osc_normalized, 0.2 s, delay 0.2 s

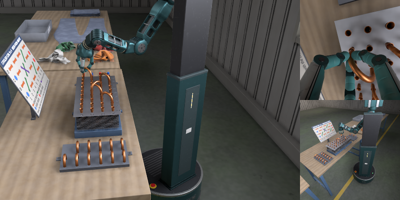R 222 496 201, 20 6 -98, -92 -33 -21, 7, tips 0 -10 152, 11 6 152, -11 6 152. Base. Camera -1284 1243 869, 68 -57 -46, -62 -78 3

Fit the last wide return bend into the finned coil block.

[-0.085, 0.057, -0.026, 0.000, 0.005, 0.059, 1.00, 0.000, 0.000, 0.000, 0.000, 0.000, 0.000, 0.000, 0.000, 0.000, 0.000, 0.000, 0.000]
